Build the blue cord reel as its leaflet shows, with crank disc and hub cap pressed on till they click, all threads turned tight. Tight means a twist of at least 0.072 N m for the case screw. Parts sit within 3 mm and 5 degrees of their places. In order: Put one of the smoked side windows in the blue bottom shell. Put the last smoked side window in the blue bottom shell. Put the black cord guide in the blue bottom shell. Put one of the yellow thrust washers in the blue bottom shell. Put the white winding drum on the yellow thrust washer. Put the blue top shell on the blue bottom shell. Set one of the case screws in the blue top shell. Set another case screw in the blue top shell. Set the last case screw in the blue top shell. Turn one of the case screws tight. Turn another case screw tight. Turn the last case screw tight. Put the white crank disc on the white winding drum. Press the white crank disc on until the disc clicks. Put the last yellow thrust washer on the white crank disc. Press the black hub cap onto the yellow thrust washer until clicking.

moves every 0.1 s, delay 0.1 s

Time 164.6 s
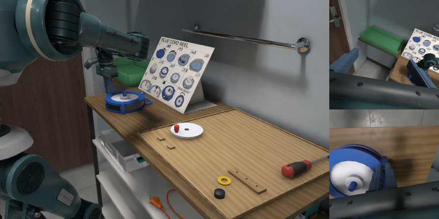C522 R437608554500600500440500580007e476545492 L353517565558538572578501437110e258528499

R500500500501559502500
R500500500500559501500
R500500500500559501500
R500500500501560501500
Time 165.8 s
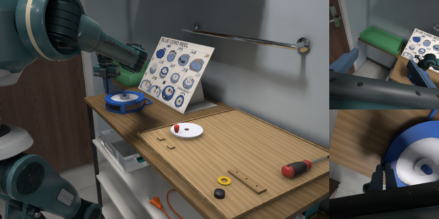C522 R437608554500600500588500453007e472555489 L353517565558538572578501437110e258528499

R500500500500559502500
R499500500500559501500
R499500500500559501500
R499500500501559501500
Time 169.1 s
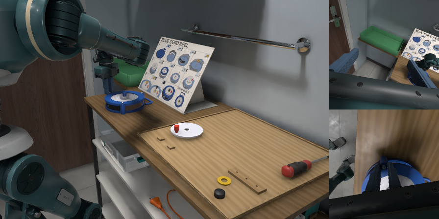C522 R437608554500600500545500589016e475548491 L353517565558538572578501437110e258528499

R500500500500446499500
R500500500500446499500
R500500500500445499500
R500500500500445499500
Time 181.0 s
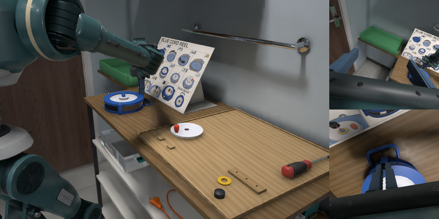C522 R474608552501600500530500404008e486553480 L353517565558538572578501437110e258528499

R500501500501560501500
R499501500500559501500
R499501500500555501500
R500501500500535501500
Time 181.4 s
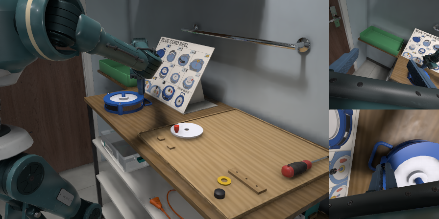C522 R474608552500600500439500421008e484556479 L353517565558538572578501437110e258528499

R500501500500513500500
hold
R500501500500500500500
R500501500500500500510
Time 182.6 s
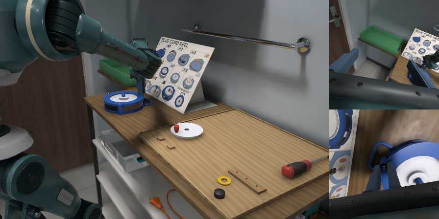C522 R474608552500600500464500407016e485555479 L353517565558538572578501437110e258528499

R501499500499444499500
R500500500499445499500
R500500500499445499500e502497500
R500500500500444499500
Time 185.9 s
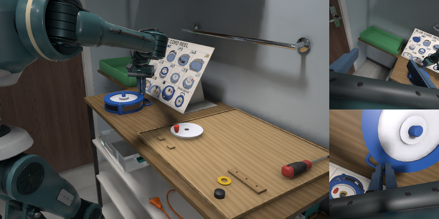C522 R474608552500600500405500530008e491542481 L353517565558538572578501437110e258528499

R500500500501558501500
R500500500501559501500
R499500501501559501500
R499500501501559502500
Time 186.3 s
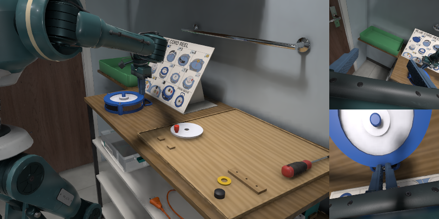C522 R475608552500600500456500590008e490544481 L353517565558538572578501437110e258528499

R500500500501559502500
R500500500501560501500
R500500500501559501500
R500500500501559501500
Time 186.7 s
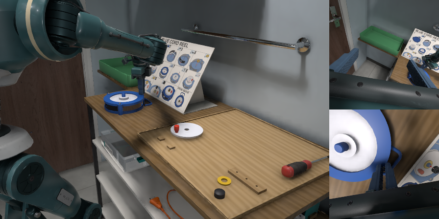C522 R474608552500600500540500592008e489546480 L353517565558538572578501437110e258528499

R500500500501559501500
R500500500500560501500
R500500500500560501500
R500500500501559501500
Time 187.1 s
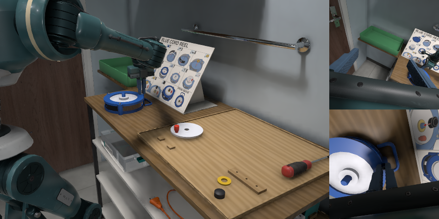C522 R474608552500600500598500519008e488548480 L353517565558538572578501437110e258528499

R500500500501559501500
R500500500501559501500
R499500500500560501500
R499500500500559501500
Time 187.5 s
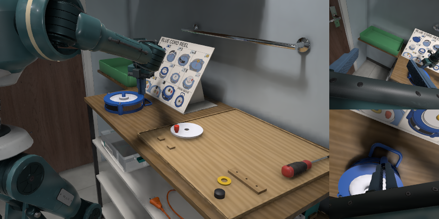C522 R475608552500600500584500446008e488550480 L353517565558538572578501437110e258528499

R500500500501559501500
R500500500501559501500
R500500500501559501500
R500500500501560501500
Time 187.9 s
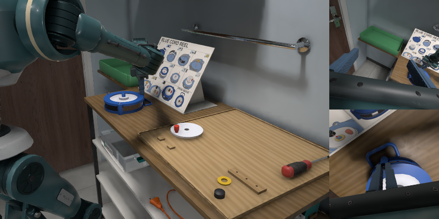C522 R474608552501600500515500401008e486553480 L353517565558538572578501437110e258528499

R499500500501559501500e493511499
R499500500501546501500
R500500500500523501500
R500500500
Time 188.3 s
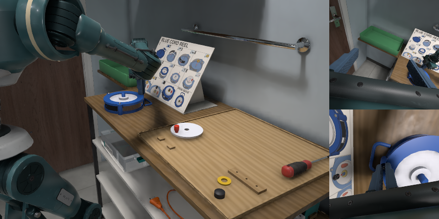C522 R474608552501600500439500421008e484557479 L353517565558538572578501437110e258528499

hold
hold
R500500500500500500510
R500500500500500500508
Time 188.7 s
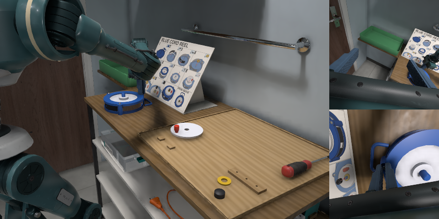C522 R474608552500600500435500424008e484557479 L353517565558538572578501437110e258528499

hold
hold
R500500500500488500500
R500500500500467500500
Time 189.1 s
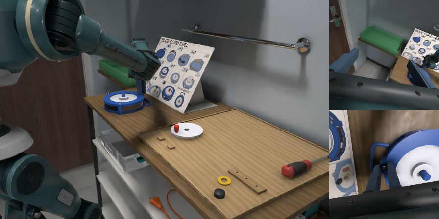C522 R474608552500600500436500423016e484557479 L353517565558538572578501437110e258528499

R500499500500451499500
R500499500500446499500
R500499500499446499500
R501500500499446499500
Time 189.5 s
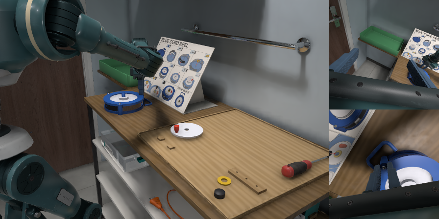C522 R474608552500600500509500400016e486553480 L353517565558538572578501437110e258528499

R500500500500445499500
R500500500500445499500
R500500500500446499500
R501500500499446499500
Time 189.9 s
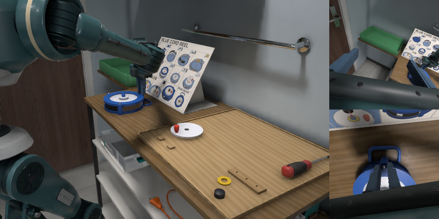C522 R474608552500600500571500430016e487551480 L353517565558538572578501437110e258528499

R500499500499445499500
R500500500500445499500
R500500500500445499500
R500500500499445499500
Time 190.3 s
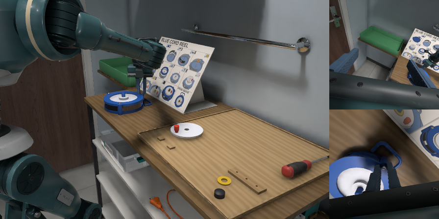C522 R474608552500600500600500502016e489548480 L353517565558538572578501437110e258528499

R500500500499446499500
R500500500499446499500e501498500
R500500500499446499500
R500500500499445500500
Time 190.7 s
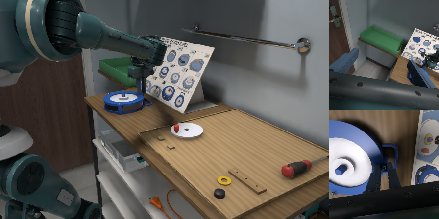C522 R474608552500600500569500573016e489546480 L353517565558538572578501437110e258528499

R501500500500445500500
R501500500500445499500
R500500500499446499500
R499500500499446499500
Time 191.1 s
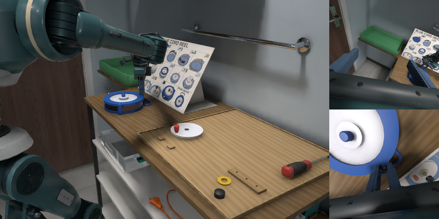C522 R475608552500600500495500600016e490544480 L353517565558538572578501437110e258528499

R499501500499446499500
R500500500500445499500
R500500500500445499500
R501500500499445499500
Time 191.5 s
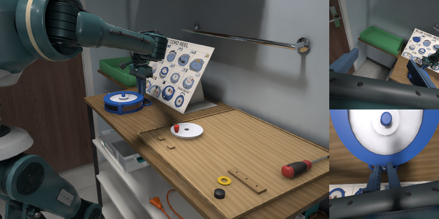C522 R474608552500600500426500567016e490542481 L353517565558538572578501437110e258528499

R500500500499457499500
R500500501500479500500
hold
hold
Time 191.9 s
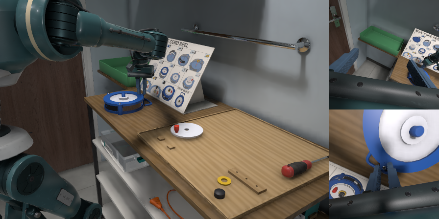C522 R474608553500600500403500524016e491541481 L353517565558538572578501437110e258528499

hold
R500500499500500500484
hold
R500500500
hold
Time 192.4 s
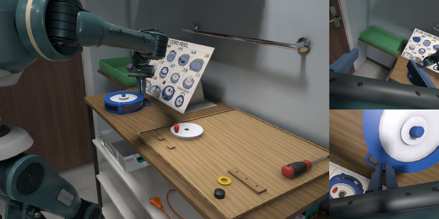C522 R474608552500600500403500524009e491541481 L353517565558538572578501437110e258528499

R500500500500513500500
R500500500500536500500
R500500500500553501500
R499500500501559501500
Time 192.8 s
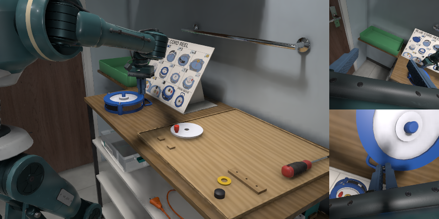C522 R474608552500600500411500545008e491541481 L353517565558538572578501437110e258528499

R499500500501559501500
R499501500501559501500
R500501500501558502500
R500501500501559502500e498509498
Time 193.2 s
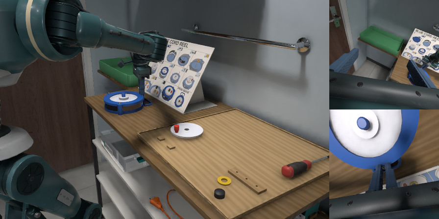C522 R474608552500600500476500597008e490543481 L353517565558538572578501437110e258528499

R500501500501559501500
R500501500501560501500
R500501500501559501500
R500501500501559501500
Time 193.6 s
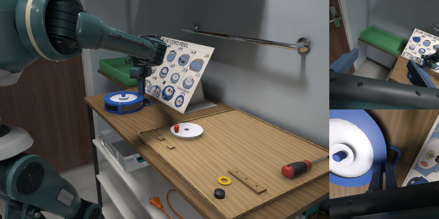C522 R474608552500600500559500581008e489546480 L353517565558538572578501437110e258528499

R500501501501559501500
R500501501501559501500
R500501500500559501500
R500501500500560501500
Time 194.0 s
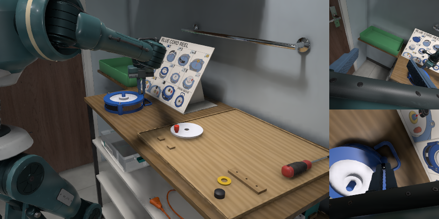C522 R474608552500600500600500509008e489548480 L353517565558538572578501437110e258528499

R500501500501560501500
R500501500501560501500
R500501500501559501500
R500501500500559501500
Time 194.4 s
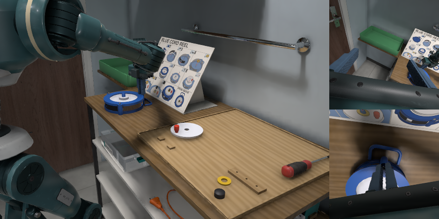C522 R474608552500600500571500429008e487551480 L353517565558538572578501437110e258528499

R500501500501559501500
R500501500501560501500
R500501499501559502500
R500501499500558502500
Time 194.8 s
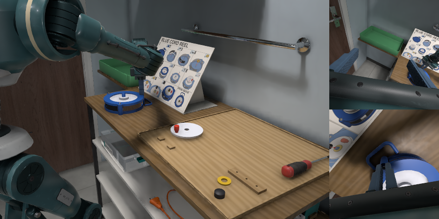C522 R474608553501600500492500400008e486554479 L353517565558538572578501437110e258528499

R499501500500547501500
R499501500500524500500
hold
hold
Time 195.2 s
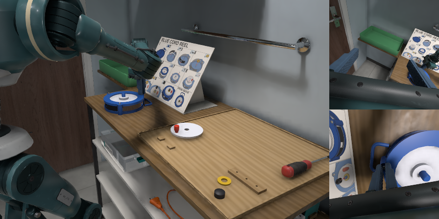C522 R474608552500600500435500424008e484556479 L353517565558538572578501437110e258528499

R500501500500499500510
R500501500500499500508
hold
hold
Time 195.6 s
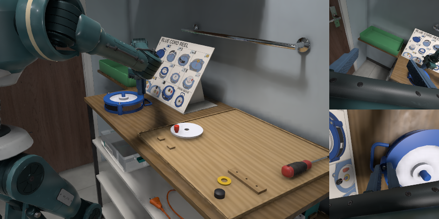C522 R474608552500600500435500424016e484556479 L353517565558538572578501437110e258528499

R500501500500496500500
R500500500500478500500
R500499500500458499500
R501499500500448499500e503496500
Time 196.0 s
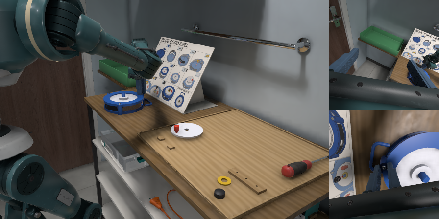C522 R474608552500600500445500417016e485556479 L353517565558538572578501437110e258528499

R501499500499445499500
R500499500499445499500
R500499501500445499500
R500500500500445499500
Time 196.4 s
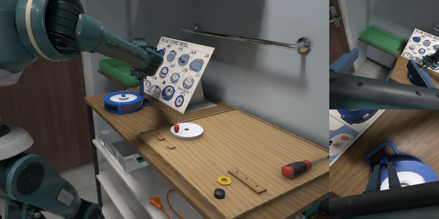C522 R474608552500600500529500404016e487552480 L353517565558538572578501437110e258528499

R500500500500446499500
R500500500499446499500
R501499500499446499500
R500499500499446500500
